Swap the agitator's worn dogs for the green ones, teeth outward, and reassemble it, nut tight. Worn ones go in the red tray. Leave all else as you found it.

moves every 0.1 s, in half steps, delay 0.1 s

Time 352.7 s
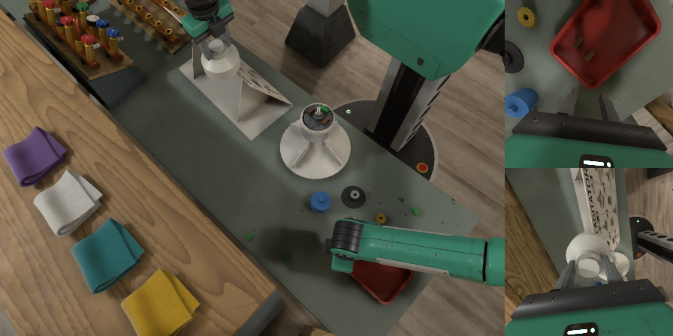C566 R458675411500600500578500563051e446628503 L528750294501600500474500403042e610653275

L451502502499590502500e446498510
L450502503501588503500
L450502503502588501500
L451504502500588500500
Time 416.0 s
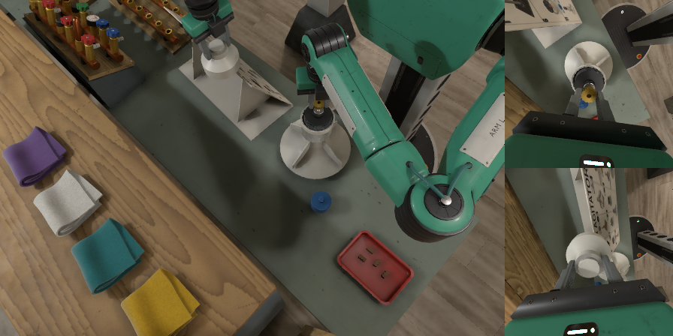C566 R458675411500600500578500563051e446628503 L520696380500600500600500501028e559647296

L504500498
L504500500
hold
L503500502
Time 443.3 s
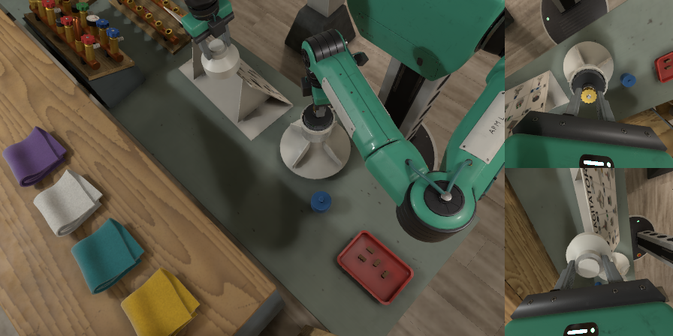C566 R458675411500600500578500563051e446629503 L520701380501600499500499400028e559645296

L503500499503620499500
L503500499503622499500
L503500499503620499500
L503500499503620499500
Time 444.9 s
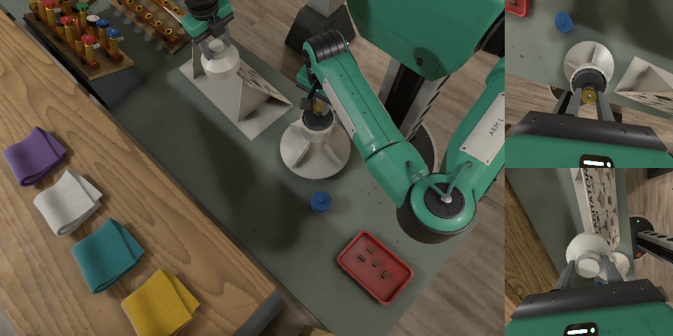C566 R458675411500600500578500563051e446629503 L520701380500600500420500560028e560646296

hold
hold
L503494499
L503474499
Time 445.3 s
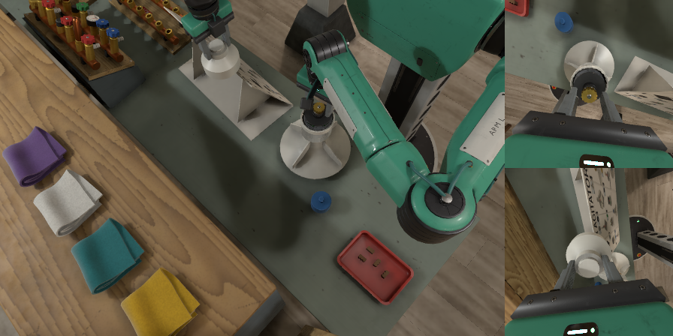C566 R458675411500600500578500563051e446629503 L520701380500600500420500560046e560646296

R508498498 L501452498500500500532
R531498489 L502452489
R557500478 L504470479
R582502465 L505502456
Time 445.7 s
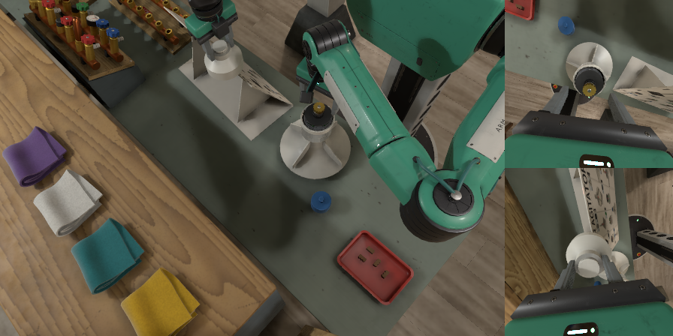C566 R462676409500600500578500563051e445628501 L520693379500600500420500560078e560641295

R598504459 L506532432
R606504457e483470415 L508556414
R606504457e488464404 L508568403
R608504458e492466395 L507572397
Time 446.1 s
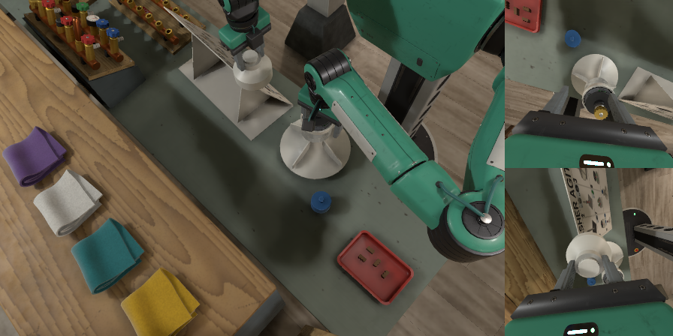C566 R482677400500600500578500563051e442624487 L520701363500600500420500560078e571645288

R605504459e499468387 L507572397
R602504461 L505574403
R593504463 L507576412
R579504470 L506580435
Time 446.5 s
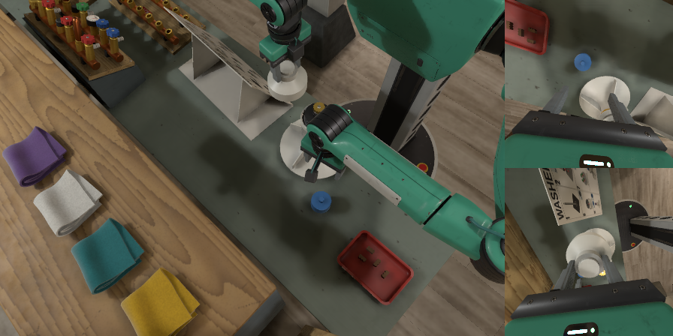C566 R504678392500600500578500563051e441616463 L521717342500600500420500560078e588653280

R560504477 L504582460
R536512488 L502586482
R517518496500500500500 L500584496e497536508
R503514502 L499570502
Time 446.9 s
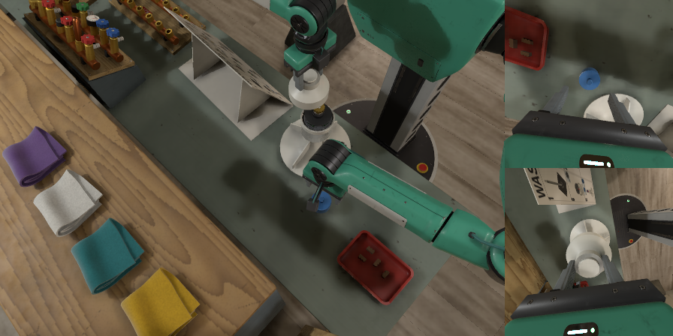C566 R514681387500600500578500563051e443614447 L522736334500600500420500560078e595662279

L501550503
L501526503
hold
L502498501
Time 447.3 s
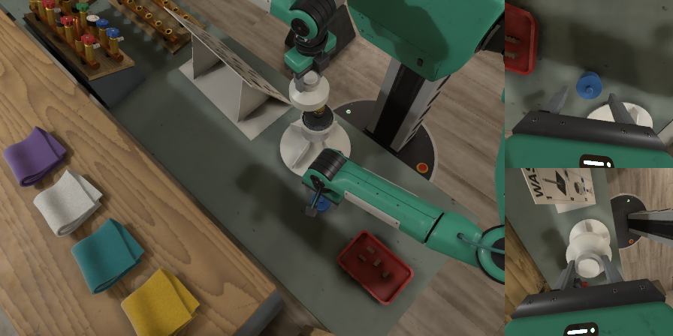C566 R514682387500600500578500563051e443614446 L521745334500600500420500560078e595667280

hold
R502498501
hold
hold
R501500503
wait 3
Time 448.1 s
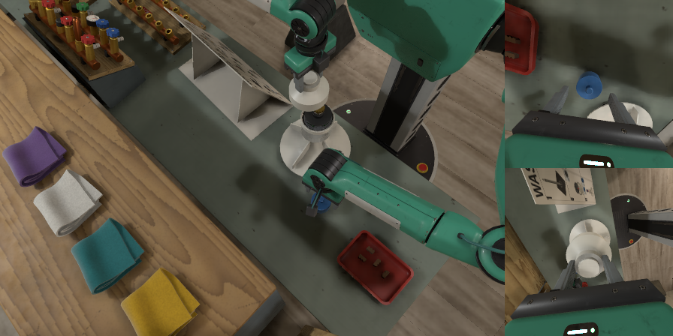C566 R514682387500600500578500563051e443615446 L521745334500600500420500560078e595667280

R518500483
R532504466
R534514462e518498440
R526526471
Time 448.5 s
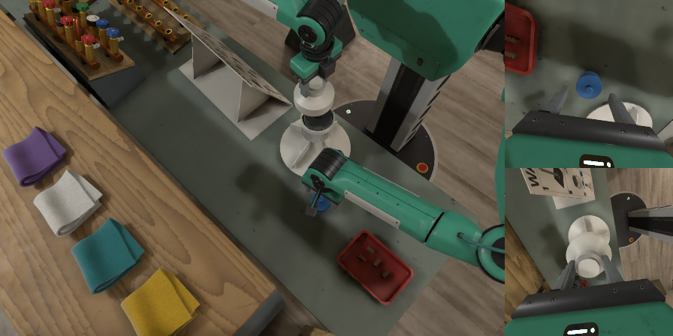C566 R518683383500600500578500563051e445614440 L521745334500600500420500560078e595667280

R514542485
R504554498
R501552503
R501542503
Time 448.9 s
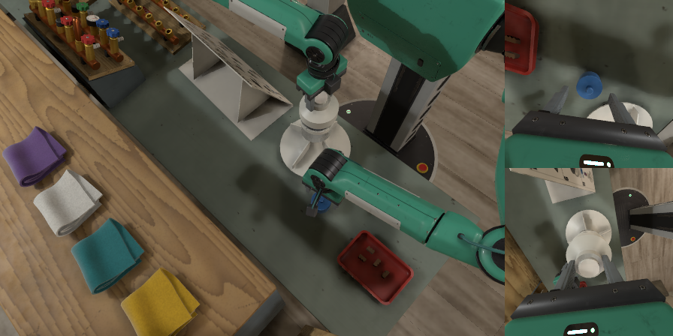C566 R520693379500600500578500563051e446618432 L521745334500600500420500560078e595667280

R502528504
R502518504
R502508501
R502502501
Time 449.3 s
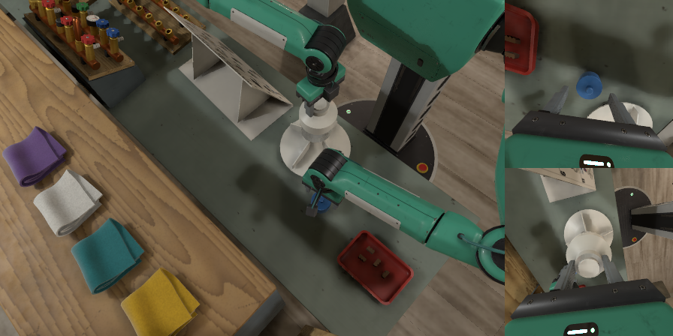C566 R520699380500600500578500563051e445623430 L521745334500600500420500560078e595667280

hold
hold
R502502501
R502508501
hold
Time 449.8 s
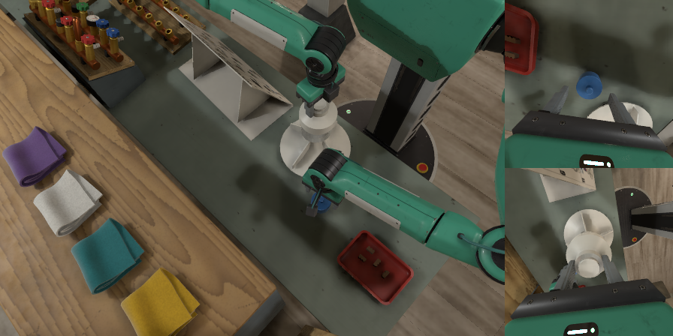C566 R520700379500600500578500563051e445623430 L521745334500600500420500560078e595667280

hold
hold
R501500503
R502496501
R502494501
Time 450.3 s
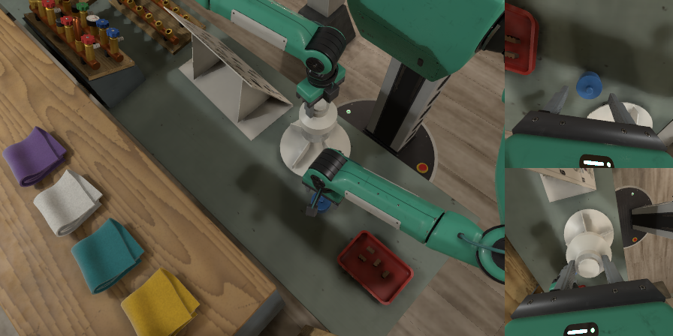C566 R520700380500600500578500563051e445623430 L521745334500600500420500560078e595667280

hold
hold
L500518500
L498538499
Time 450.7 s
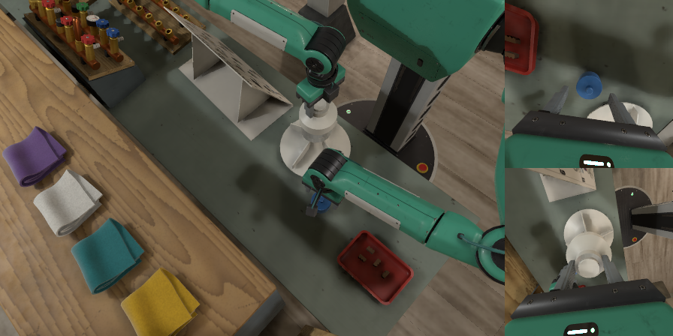C566 R520700379500600500578500563051e445623430 L521745334500600500420500560078e595667280

L500548500
L502548501
L502540501
L502528501
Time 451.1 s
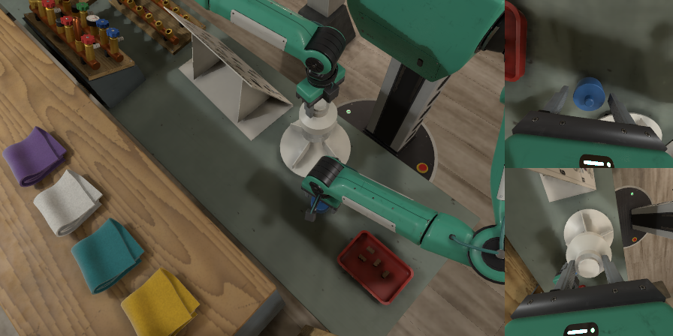C566 R520700379500600500578500563051e445623430 L521756333500600500420500560078e594672282

L502514501
hold
hold
L502498501500500500460
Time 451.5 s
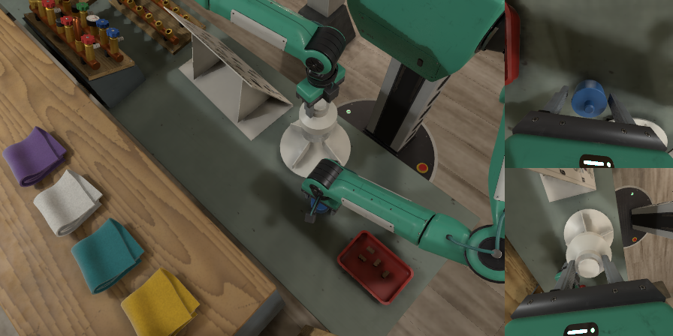C566 R520700379500600500578500563051e445623430 L521758333500600500420500560078e594674282

L502498501500500500460
L502498501500500500460
L501498503500500500490
L501498503500500500490
